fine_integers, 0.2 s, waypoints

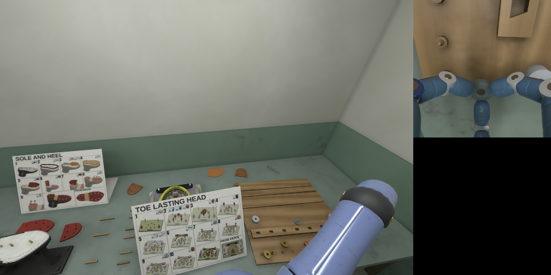R 310 -552 41, 0 0 -100, 85 -53 0, 19, tips 0 -18 132, 15 9 133, -15 8 133. Base. Camera 27 136 807, 82 -14 -56, -16 -99 0
31003,-55237,4136,-27457,-15256,-46,1934,0,-1843,13234,1483,890,13264,-1513,836,13263,0,0,0

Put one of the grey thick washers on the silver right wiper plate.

32450,-53244,8510,-27195,-15579,-131,453,0,-1348,12940,809,475,12786,-793,464,12837,0,-6,2
